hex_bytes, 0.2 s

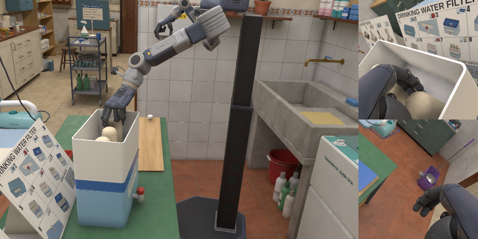R -79 265 2027, 0 100 0, -98 0 -18, 53, tips 15 13 124, 24 81 126, 7 81 125, -10 40 66, -21 39 59. L -206 459 1076, 0 100 0, 56 0 83, 54, tips 15 -12 125, 24 -82 126, 6 -81 126, -10 -41 63, -22 -39 56. Base. Camera 740, 2 37 93, 100 -6 0

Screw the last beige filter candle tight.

80080080080080080073380080080080080080080080080080080080080080080080080080080380533E6FD80080080080080080080080080080080080080180780D800800800
